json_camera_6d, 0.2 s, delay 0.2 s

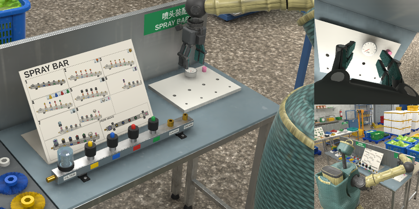R 136 -172 2075, -5 84 53, 80 -29 52, 69. Base. Camera 1050, 4 -84 -54
{"arm": {"position": [0.136, -0.172, 2.075], "rotation": [-0.597, -0.453, 0.663, 0.801, -0.288, 0.525], "gripper": 0.069}, "base": [0.000, 0.000, 0.000]}

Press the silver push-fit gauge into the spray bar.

{"arm": {"position": [0.138, -0.171, 2.087], "rotation": [-0.619, -0.449, 0.644, 0.784, -0.307, 0.540], "gripper": 0.069}, "base": [0.000, 0.000, 0.000]}
